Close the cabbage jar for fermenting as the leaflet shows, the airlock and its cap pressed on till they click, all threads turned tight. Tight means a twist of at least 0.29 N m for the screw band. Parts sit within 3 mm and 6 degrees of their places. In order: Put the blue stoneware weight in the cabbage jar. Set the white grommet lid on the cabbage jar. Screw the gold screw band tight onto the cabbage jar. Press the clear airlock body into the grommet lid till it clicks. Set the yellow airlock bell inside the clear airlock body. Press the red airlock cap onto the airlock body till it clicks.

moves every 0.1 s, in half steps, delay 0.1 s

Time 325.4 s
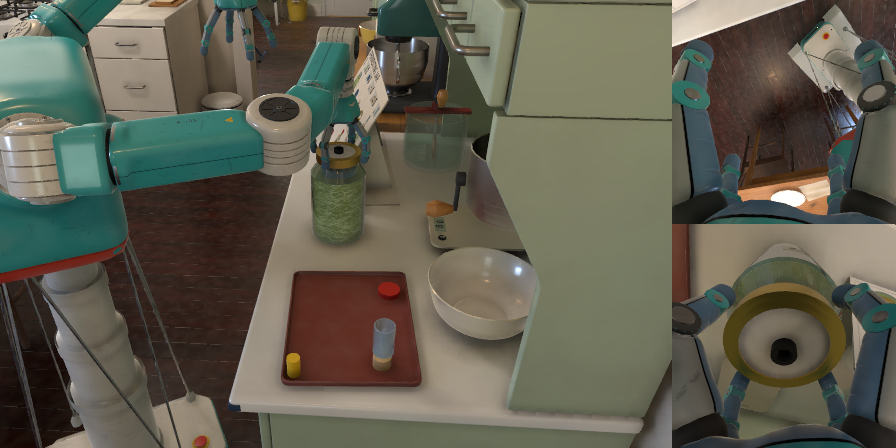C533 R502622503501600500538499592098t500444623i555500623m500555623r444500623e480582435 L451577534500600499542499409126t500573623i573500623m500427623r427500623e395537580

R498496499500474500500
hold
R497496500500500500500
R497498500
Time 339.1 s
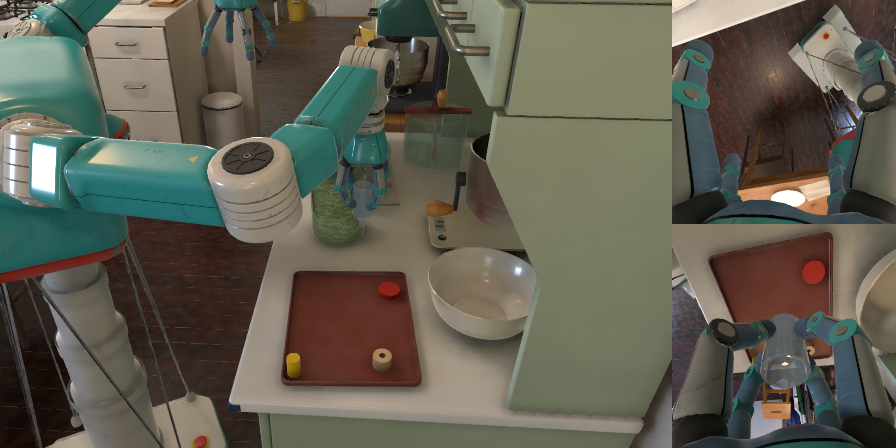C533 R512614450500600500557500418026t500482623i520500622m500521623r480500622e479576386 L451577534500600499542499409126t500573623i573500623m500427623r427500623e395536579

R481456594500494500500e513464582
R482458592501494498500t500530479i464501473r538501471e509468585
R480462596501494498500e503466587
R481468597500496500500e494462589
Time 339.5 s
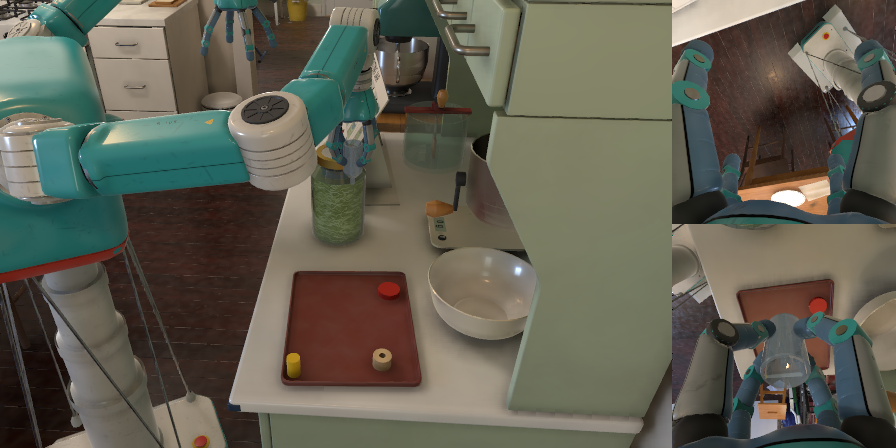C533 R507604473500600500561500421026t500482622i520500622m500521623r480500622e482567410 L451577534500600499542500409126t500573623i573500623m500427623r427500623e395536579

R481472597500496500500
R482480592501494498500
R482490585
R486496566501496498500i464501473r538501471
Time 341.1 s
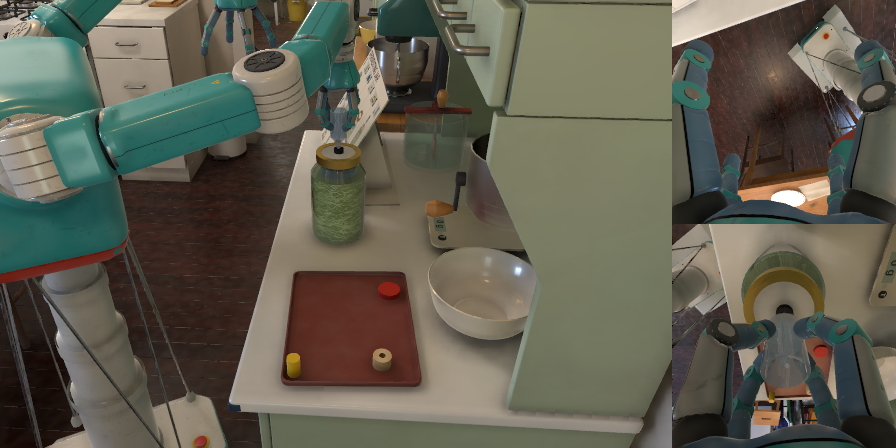C533 R502606503501600500565500424026t500482622i520500622m500521623r480500622e478566436 L451577534500600499542499409126t500573623i573500623m500427623r427500623e395537579

R497518500i464502474r538502472
R497516500i464502474r538502472
R497516498i464502474r538502472
R498520499i464502474r538502472
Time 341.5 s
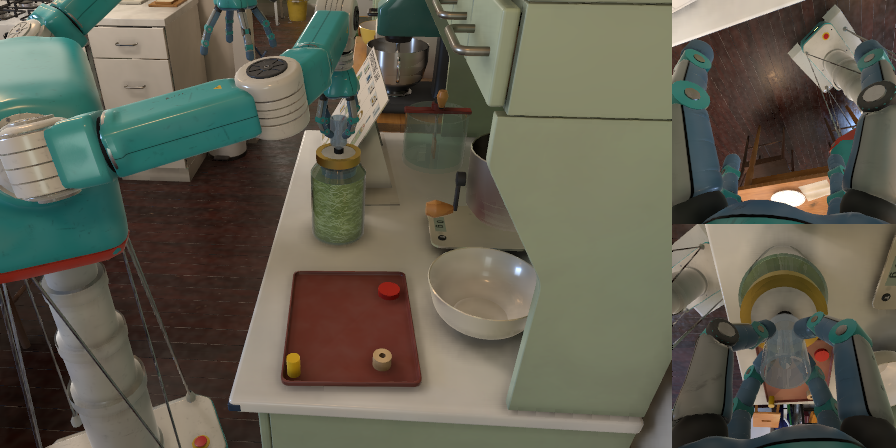C533 R501609503501600501565500424026t500482622i520500622m500521623r480500622e478568435 L451577534500600499542499409126t500573623i573500623m500427623r427500623e395536579

R498522499t500530478i464502474r538502472
R498522499t500529480i463500472r538500471
R498516499498498503500
R498510499
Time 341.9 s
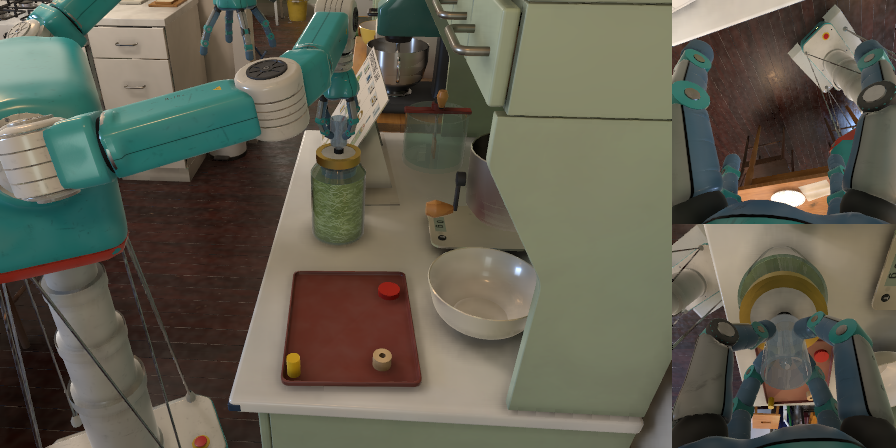C533 R502609503501600501565500424026t500482622i520500622m500521622r480500622e478569435 L451577534500600499542499409126t500573623i573500623m500427623r427500623e395537579

R498502499
R497494498
R497492498
hold
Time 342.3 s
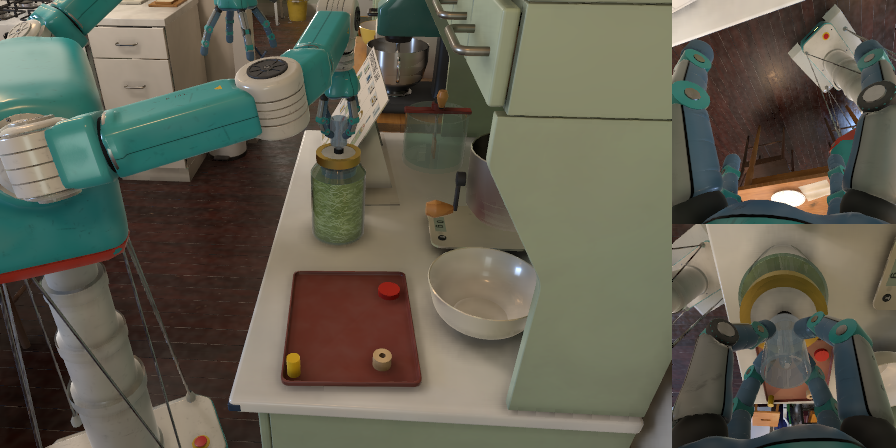C533 R502609503500600500565500424026t500482622i520500622m500521623r480500622e478568436 L451577535500600499542499409126t500573623i573500623m500427623r427500623e395537579

hold
R496496499t500516492i479500489m500477488r522500488
Rt500500499i499500500m500499500r501500500
Rt500499500i501500500m500501500r499500500
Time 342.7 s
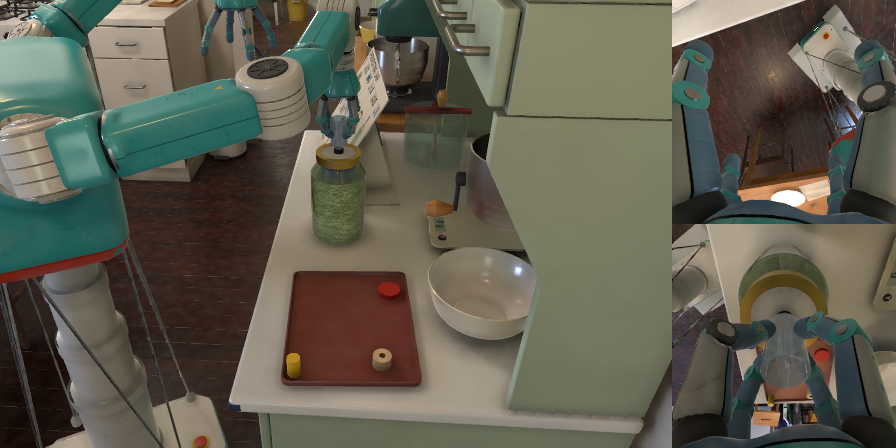C533 R502609503500600500565500424027t500481623i520500622m500522623r480500622e478568436 L451577534500600499542499409126t500573623i573500623m500427623r427500623e395536579

R497498500t500498500i502500500m500502500r498500500
Rt500497500i502500500m500503500r497500500
Rt500495500i504500500m500504500r496500500
Rt500495500i505500500r496500500
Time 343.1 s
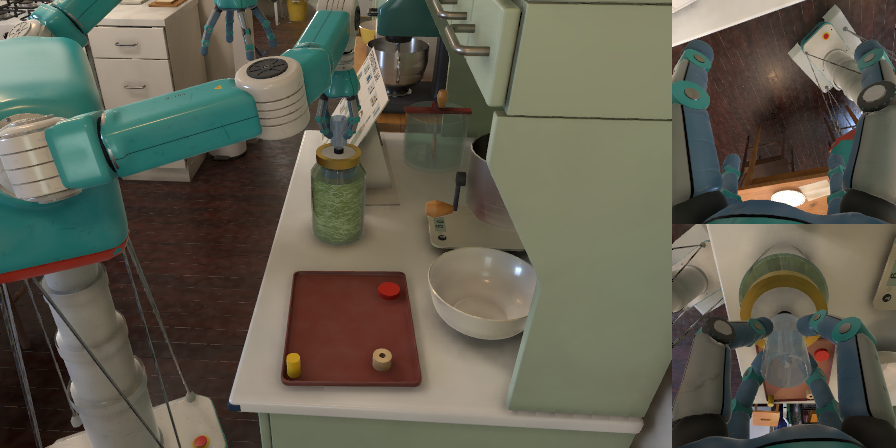C533 R502609504500600500566500425034t500478623i523500623m500525623r477500623e478568436 L451577534500600499542499409126t500573623i573500623m500427623r427500623e395536579

Ri503500500m500502500
R498494499
R497476498t500499500e497484498
R498454496e494474501
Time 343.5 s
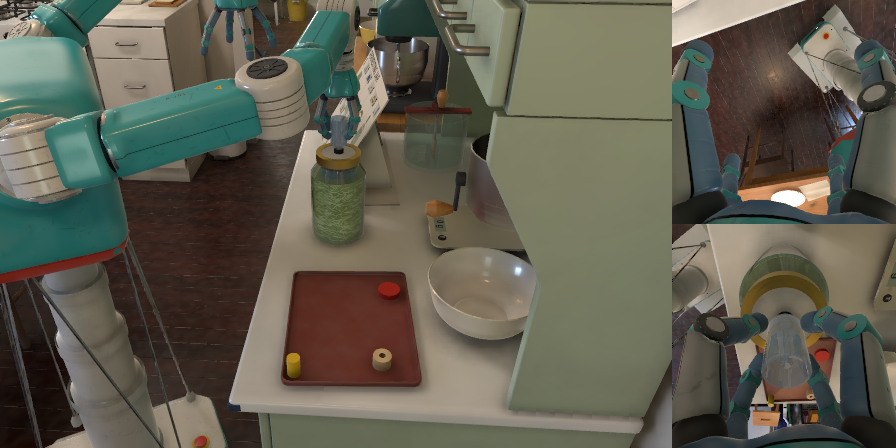C533 R501608504500600500566500425041t500473623i527500623m500528623r473500623e478567436 L451577534500600499542499409126t500573623i573500623m500427623r427500623e395536579

R496440485e495470489
R491440467e501470471
R489468436
R484502411
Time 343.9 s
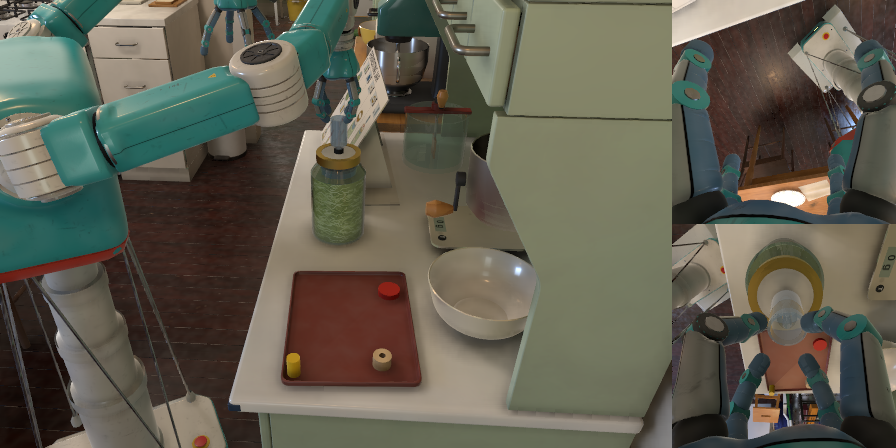C533 R500597498500600500566500425041t500473623i527500623m500528623r473500623e479562428 L451577535500600499542499409126t500573623i573500623m500427623r427500623e395537579

R483526403
R480536406
R482542407
R484542408
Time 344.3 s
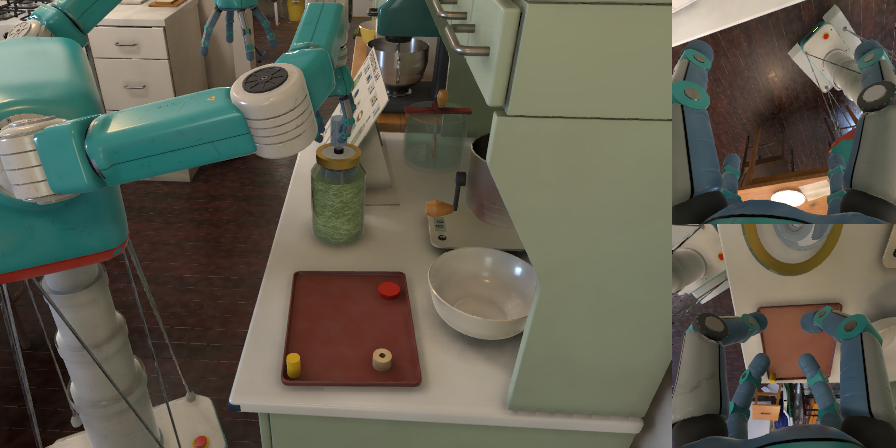C533 R497603478501600501566500425041t500473623i527500623m500528623r473500623e481567405 L451577534500600499542499409126t500573623i573500623m500427623r427500623e395537579

R484544408
R481546409
R481546409
R482544410500500503500e465506410
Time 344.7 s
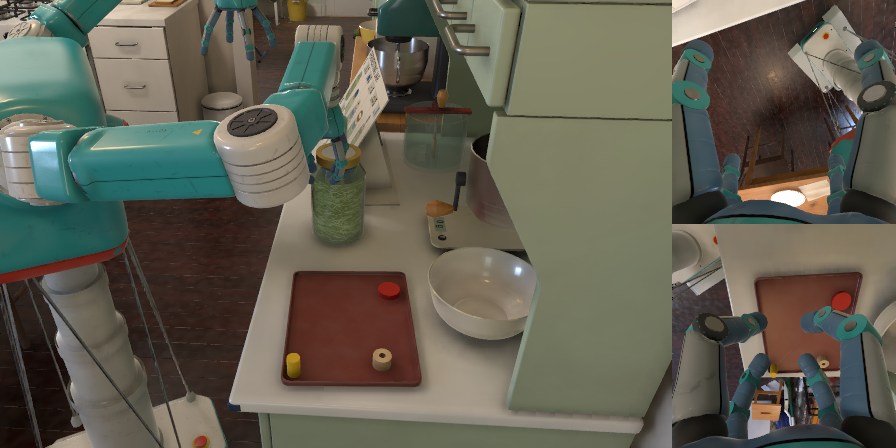C533 R494614457501600500566500424041t500473623i527500623m500528623r473500623e477571384 L451577534500600499542499409126t500573623i573500623m500427623r427500623e395537579

R482544410
R482544410
R482544410
R482544410
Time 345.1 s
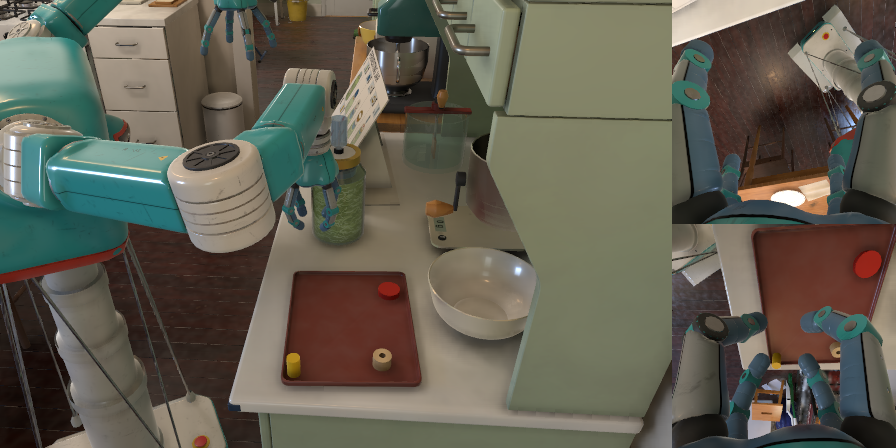C533 R491624437500600501566500424041t500473623i527500623m500528623r473500623e467571365 L451577534500600499542499409126t500573623i573500623m500427623r427500623e395537579

R482544410
R482546410
R483548413
R483548415
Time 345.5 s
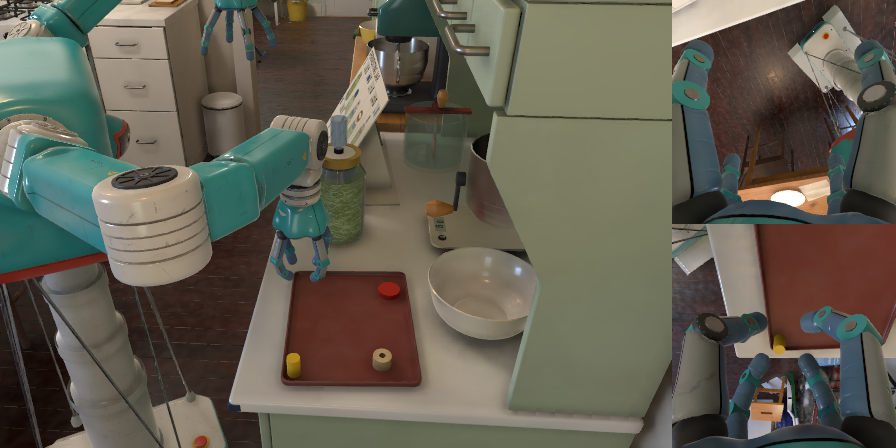C533 R488635417500600501566500424041t500473623i527500623m500528623r473500623e453568352 L451577534500600499542499409126t500573623i573500623m500427623r427500623e395537579

R485550424
R487550435
R492544455
R496534475
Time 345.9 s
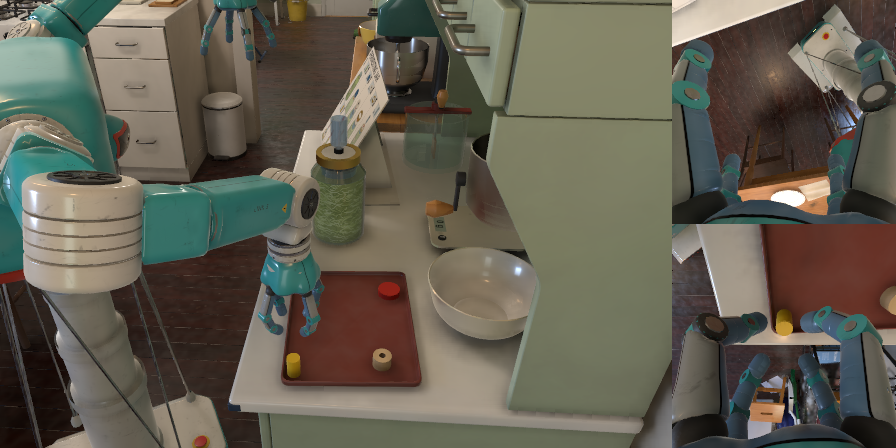C533 R485647402500600500566500424041t500473623i527500623m500528623r473500623e445566347 L451577534500600499542499409126t500573623i573500623m500427623r427500623e395537579

R498518489
hold
hold
hold
hold
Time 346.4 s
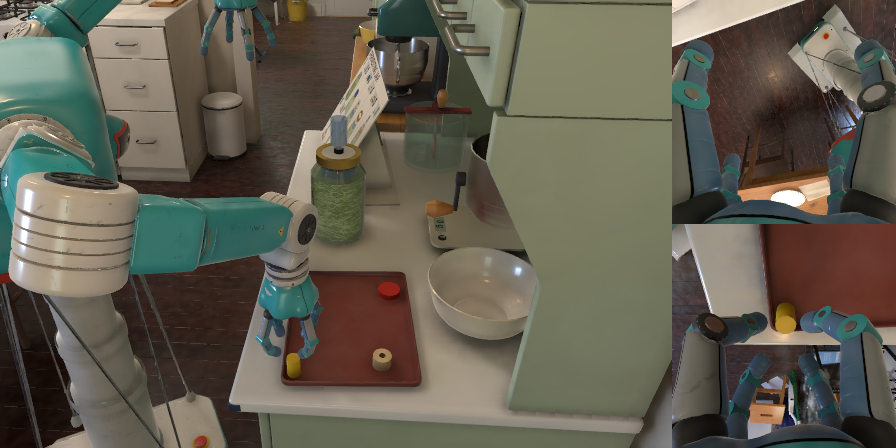C533 R485651399500600500566500424041t500473623i527500623m500528623r473500623e445566346 L451577534500600499542499409126t500573623i573500623m500427623r427500623e395537579

hold
R499498502
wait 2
R500498500
hold
R498502499t500503500i497500500m500495499r503500500
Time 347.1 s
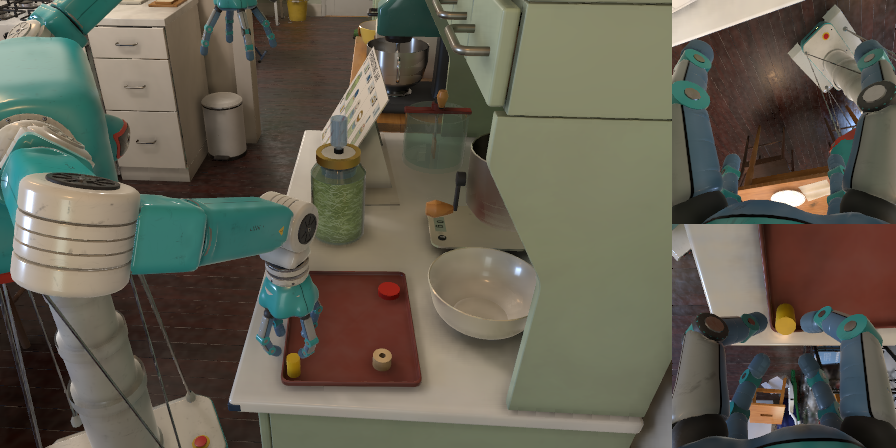C533 R485651400500600500566500424041t500473623i527500623m500528623r473500623e445566346 L451577534500600499542499409126t500573623i573500623m500427623r427500623e395537579

R500518497t500504500i496500500m500495499r504500500
R501536496t500504500m500495500r504500500
R502538497t500503499i495500498m500494498r506500498
R501532498t500512495i483500493m500483493r517500493
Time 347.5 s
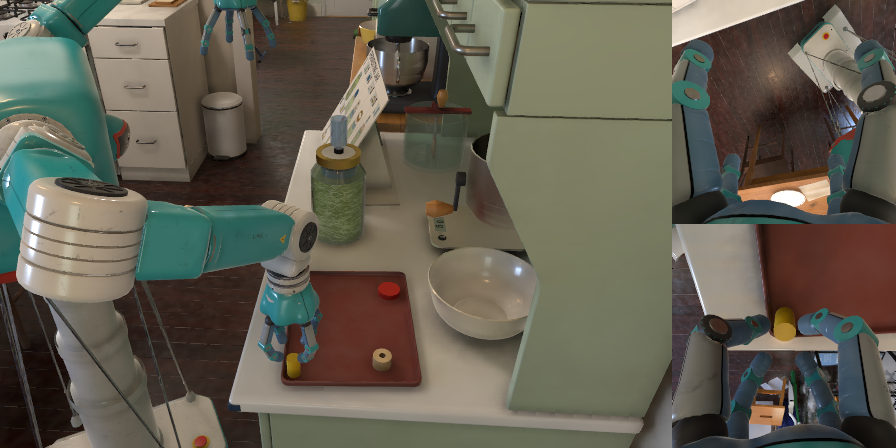C533 R485656399500600500566500424033t500477623i523500623m500523623r477500623e447569347 L451577534500600499542499409126t500573623i573500623m500427623r427500623e395537579

R498516499t500503499i496500499m500495499r505500499
Rt500508497i489500496m500489496r511500496
R497498500t500494503i508500504m500509504r492500504
Rt500493503i509500504m500510504r491500504
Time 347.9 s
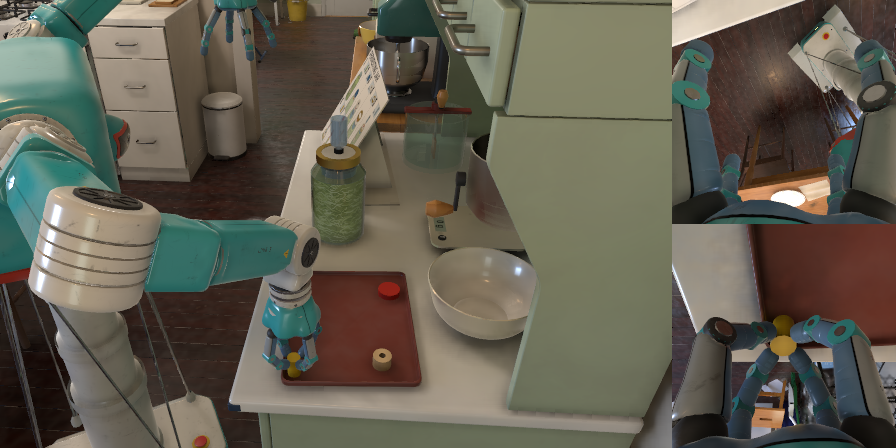C533 R485660399500600500565500424018t500483620i516500620m500514620r485500620e448571347 L451577534500600499542499409126t500573623i573500623m500427623r427500623e395537579

Rt500496502i505500502m500504502r496500502
Rt500505498i493500497m500492497r508500497
Rt500511496i484500493m500484493r516500493
Rt500504501i497500501m500497501r504500501
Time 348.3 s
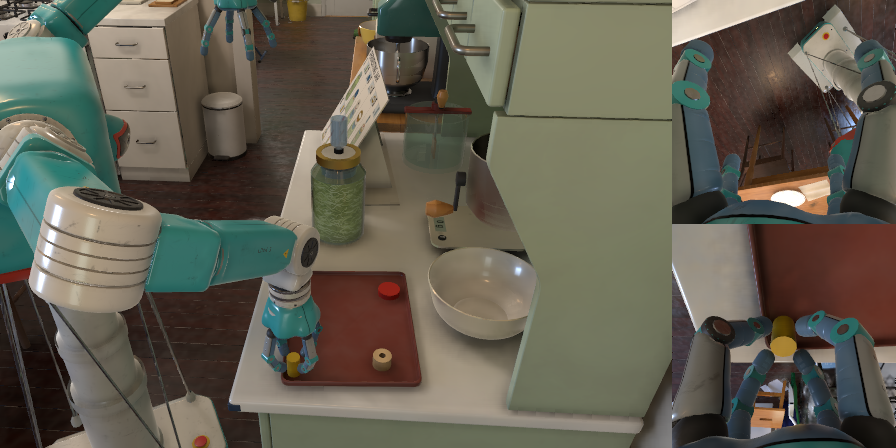C533 R485660399500600500566500424022t500481622i518500621m500516622r483500622e448571347 L451577534500600499542499409126t500573623i573500623m500427623r427500623e395537579

Rt500497502i504500502m500504502r497500502
Rt500501499i498500499m500498499r503500498
Rt500506496i490500495m500490495r510500494
Rt500511495i484500493m500484492r516500492
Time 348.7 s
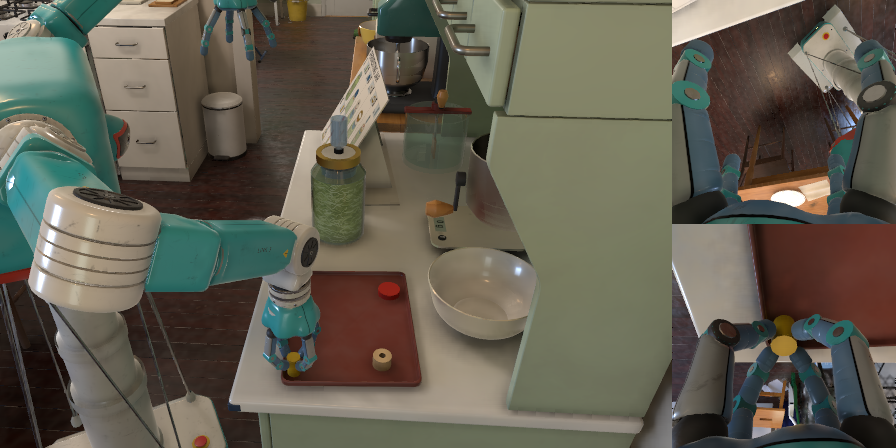C533 R485660399500600500566500424021t500482623i517500622m500516622r484500622e448571347 L451577534500600499542499409126t500573623i573500623m500427623r427500623e395537579

Rm500486494r514500494
hold
hold
Rm500487493
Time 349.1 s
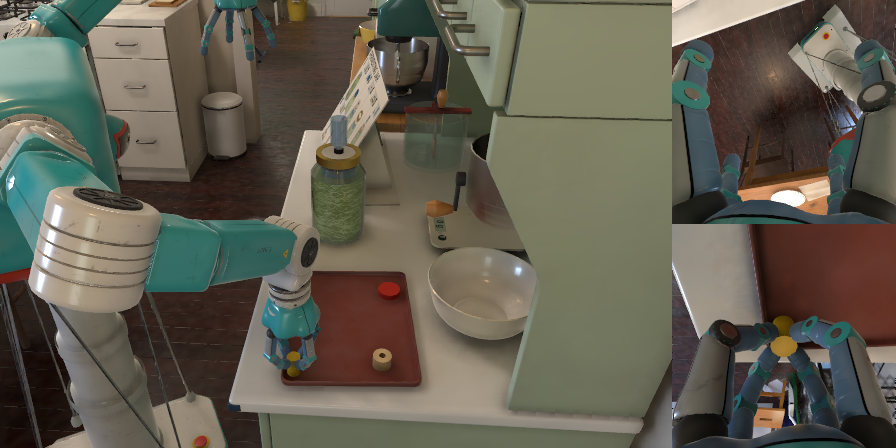C533 R485660399500600500566500424016t500484622i515500622m500513622r487500622e448571347 L451577534500600499542499409126t500573623i573500623m500427623r427500623e395537579

Ri486500493
R498494499
R498476499
R500456503
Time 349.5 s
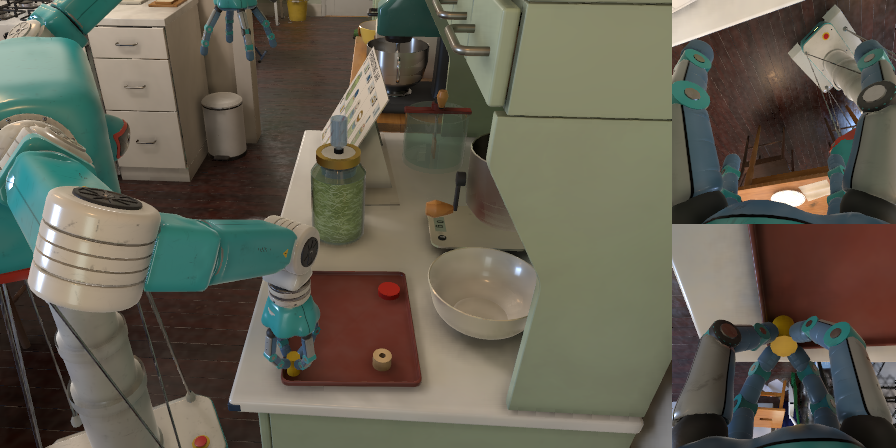C533 R485658399500600500566500424015t500484622i515500622m500513622r487500622e447570347 L451577534500600499542499409126t500573623i573500623m500427623r427500623e395537579

R502436514500498500500
R504424532500496500500
R508424555500494500500
R511432571499492502500
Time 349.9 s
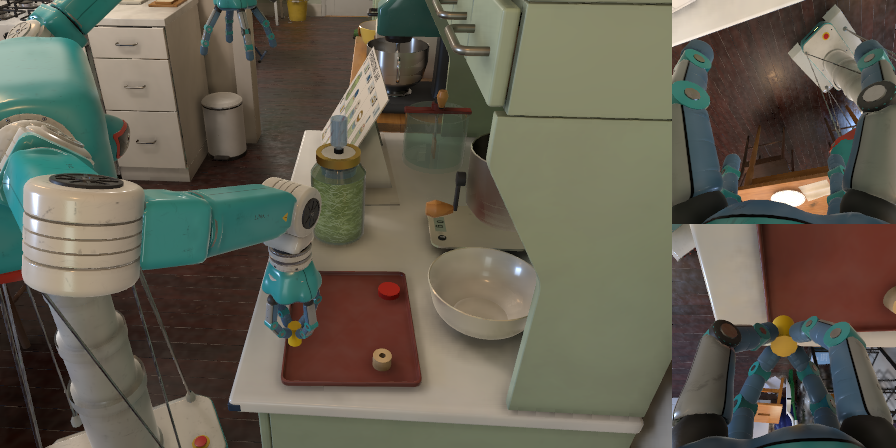C533 R486645404501600500567500426015t500484622i515500622m500513622r487500622e447567347 L451577534500600499542499409126t500573623i573500623m500427623r427500623e395537579

R514438581499492502500e556512539
R515442584500492500500e558512546
R514442585501492498500
R514444585500492500500
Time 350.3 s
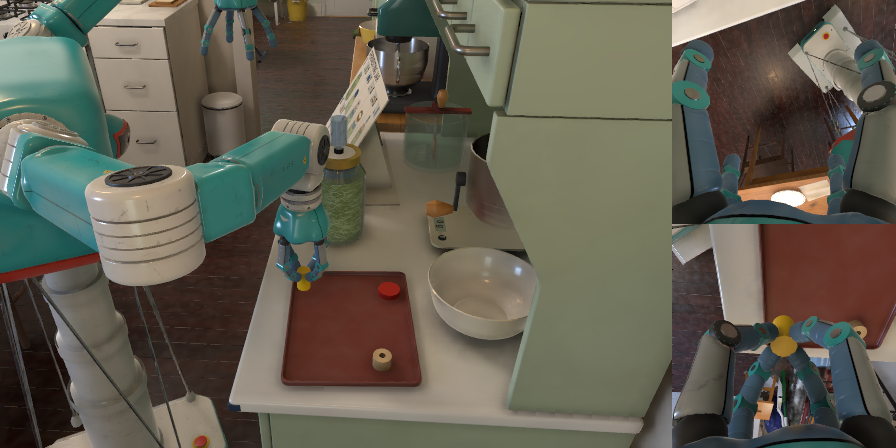C533 R489632422500600500572500430015t500484622i515500622m500513622r487500622e457569355 L451577534500600499542499409126t500573623i573500623m500427623r427500623e395536579

R514444585500490500500
R514444585500490500500
R514444585500490500500
R514442585501490498500
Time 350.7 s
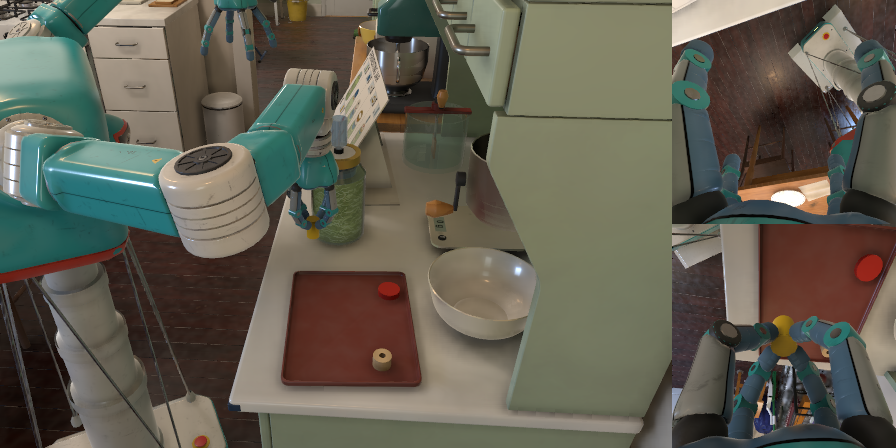C533 R493618444499600500577501436015t500484622i515500622m500513622r487500622e473571374 L451577534500600499542499409126t500573623i573500623m500427623r427500623e395536579

R514442585501490498500
R513444587500490500500
R513444587500490500500e525478590
R514444585500492497500e516472589
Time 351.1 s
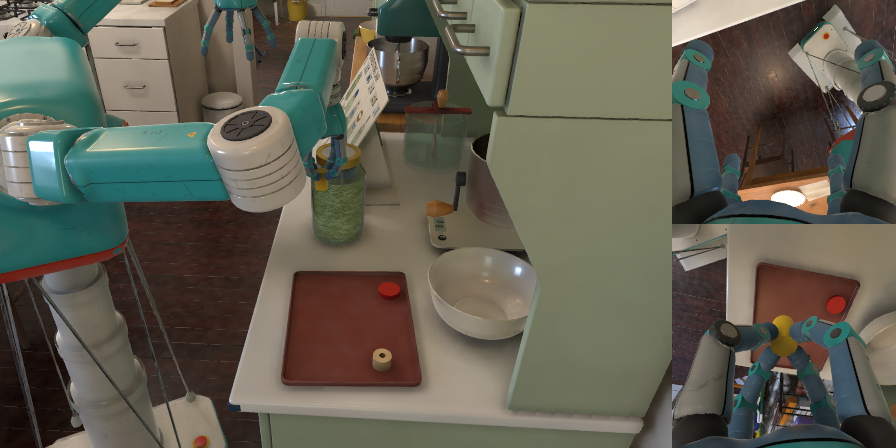C533 R495608461499600500581501442015t500484622i515500622m500513622r487500622e479569389 L451577534500600499542500409126t500573623i573500623m500427623r427500623e395536579

R514444585500492497500e508462591
R513448587500490500500e499456592
R514450588501490498500e494462596
R513456590501492498500
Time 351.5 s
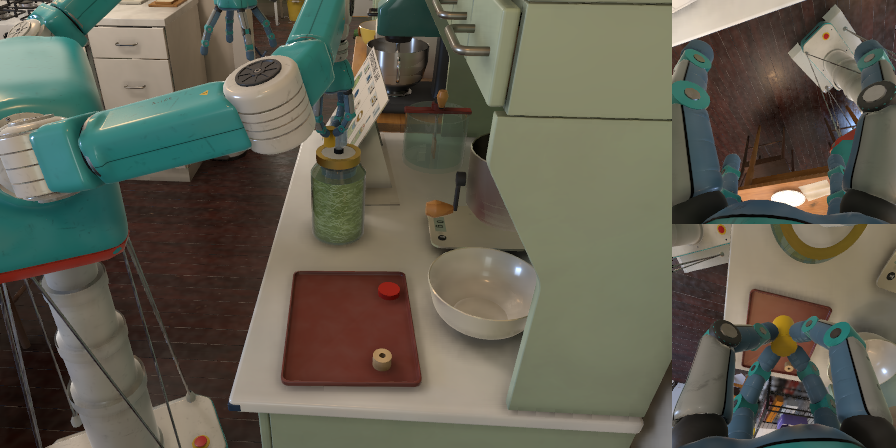C533 R499595483500600500586500448015t500484622i515500622m500513622r487500622e480559415 L451577534500600499542499409126t500573623i573500623m500427623r427500623e395536579

R513466587501494498500
R513476582501494498500
R510488563501494498500
R505496542500494500500
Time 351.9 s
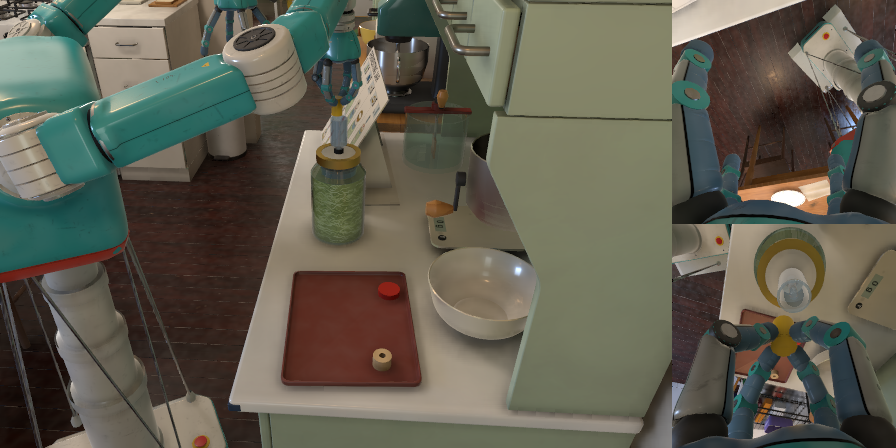C533 R501590499500600500588500452015t500484622i515500622m500513622r487500622e477557432 L451577535500600499542499409126t500573623i573500623m500427623r427500623e395536579

R503498519
R501496506501498498500
hold
hold
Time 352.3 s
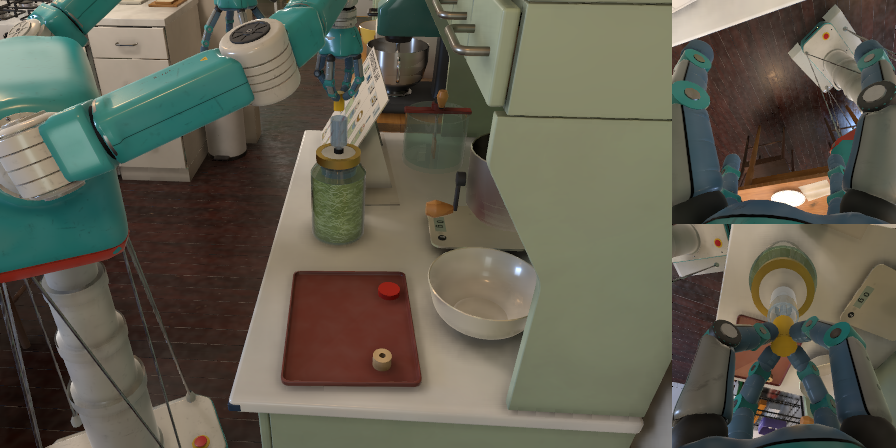C533 R502590503500600500589500455015t500484622i515500622m500513622r487500622e474557439 L451577534500600499542499409126t500573623i573500623m500427623r427500623e395536579

hold
hold
R497518498
R497538498
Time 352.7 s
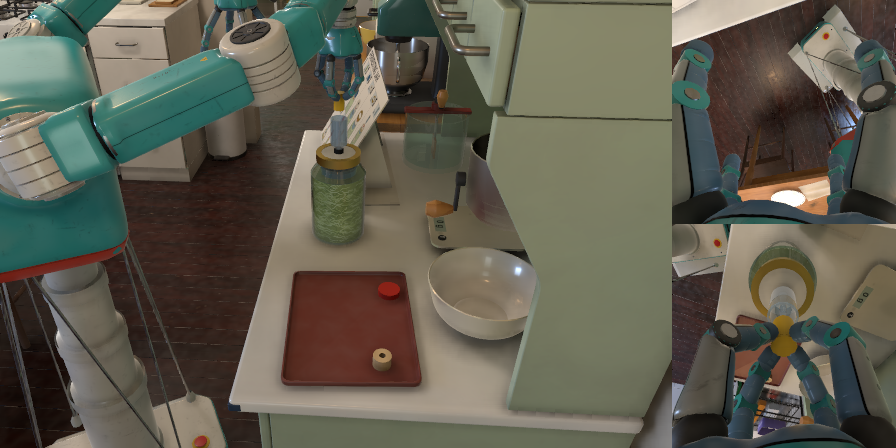C533 R502592503500600500589500455015t500484622i515500622m500513622r487500622e475558438 L451577534500600499542499409126t500573623i573500623m500427623r427500623e395536579

R498542499
R498536499
R497520500t500508497r514499493
hold
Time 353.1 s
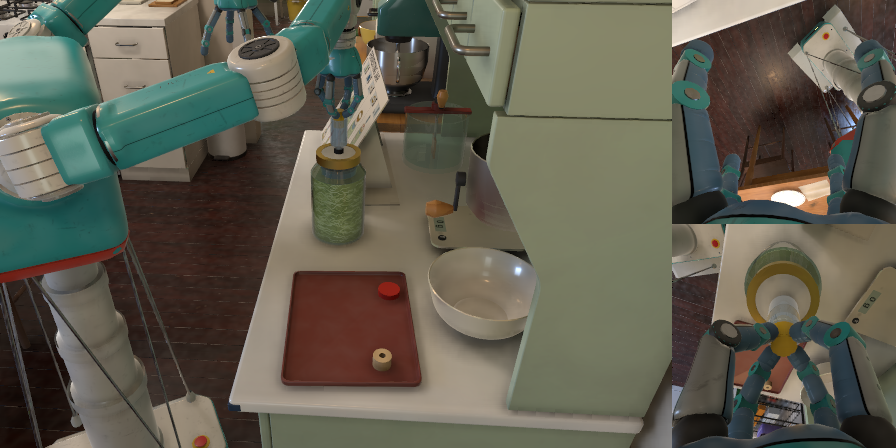C533 R502600503500600500589500454015t500484622i515500622m500513622r487500622e477562437 L451577534500600499542499409126t500573623i573500623m500427623r427500623e395536579

hold
hold
hold
hold
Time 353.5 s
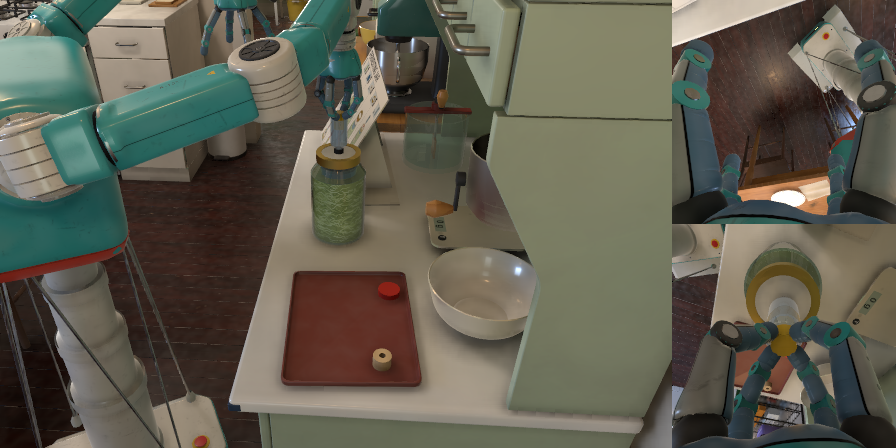C533 R502600503500600500589500454016t500484622i515500622m500513622r487500622e477562437 L451577534500600499542499409126t500573623i573500623m500427623r427500623e395536579

R497496498
hold
R497496498
hold
